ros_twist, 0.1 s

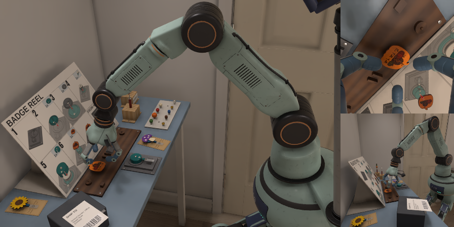R 550 -118 820, 26 -6 -96, 95 -16 27, 50, tips 0 -33 134, 29 17 134, -28 17 134. Camera 344 822 1578, -4 -84 -54, -100 7 -4

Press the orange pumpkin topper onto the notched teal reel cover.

twist: {linear: {x: -0.001, y: 0.000, z: -0.005}, angular: {x: 0.00, y: 0.00, z: 0.00}}
gripper: {position: 0.050}
thumb: {thumb_x: 0.000, thumb_y: 0.000, thumb_z: 0.000}
index: {index_x: 0.000, index_y: 0.000, index_z: 0.000}
middle: {middle_x: 0.000, middle_y: 0.000, middle_z: 0.000}
